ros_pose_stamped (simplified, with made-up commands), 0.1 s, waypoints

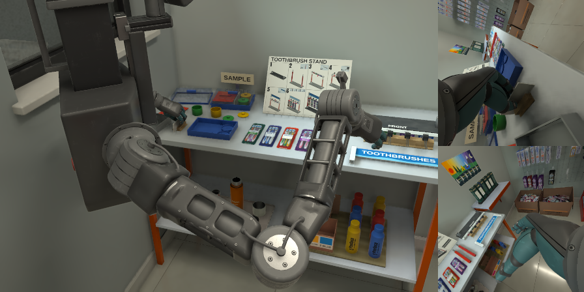R 606 -186 342, 18 74 -65, 86 -44 -27, 96, tips 15 -12 123, 21 106 124, 4 106 125, -13 107 122. L 326 676 37, 39 42 -82, -74 67 0, 5, tips 15 -37 124, 24 -58 125, 6 -56 125, -10 -40 66. Base. Camera -17 -970 871, 26 82 -51, 94 -33 -6
right_pose: {position: {x: 0.6063, y: -0.1857, z: 0.3416}, orientation: {x: -0.802, y: -0.424, z: -0.279, w: 0.316}}
right_gripper: {position: 0.0960}
right_thumb: {thumb_x: 0.0149, thumb_y: -0.0120, thumb_z: 0.1231}
right_index: {index_x: 0.0211, index_y: 0.1056, index_z: 0.1242}
right_middle: {middle_x: 0.0039, middle_y: 0.1063, middle_z: 0.1253}
right_ring: {ring_x: -0.0125, ring_y: 0.1067, ring_z: 0.1216}
left_pose: {position: {x: 0.3264, y: 0.6761, z: 0.0370}, orientation: {x: -0.386, y: 0.872, z: 0.119, w: 0.276}}
left_gripper: {position: 0.0052}
left_thumb: {thumb_x: 0.0149, thumb_y: -0.0370, thumb_z: 0.1245}
left_index: {index_x: 0.0237, index_y: -0.0579, index_z: 0.1253}
left_middle: {middle_x: 0.0065, middle_y: -0.0564, middle_z: 0.1255}
left_ring: {ring_x: -0.0101, ring_y: -0.0403, ring_z: 0.0660}
base: {forward: 0.0000, left: 0.0000, turn_left: 0.000}

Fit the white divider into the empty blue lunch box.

right_pose: {position: {x: 0.6062, y: -0.1855, z: 0.3410}, orientation: {x: -0.802, y: -0.424, z: -0.278, w: 0.315}}
left_pose: {position: {x: 0.3266, y: 0.6760, z: 0.0372}, orientation: {x: -0.392, y: 0.869, z: 0.124, w: 0.275}}
left_gripper: {position: 0.0000}
left_thumb: {thumb_x: 0.0149, thumb_y: -0.0419, thumb_z: 0.1245}
left_index: {index_x: 0.0236, index_y: -0.0530, index_z: 0.1253}
left_middle: {middle_x: 0.0065, middle_y: -0.0514, middle_z: 0.1254}
left_ring: {ring_x: -0.0101, ring_y: -0.0405, ring_z: 0.0665}
base: {forward: 0.0002, left: 0.0002, turn_left: 0.000}
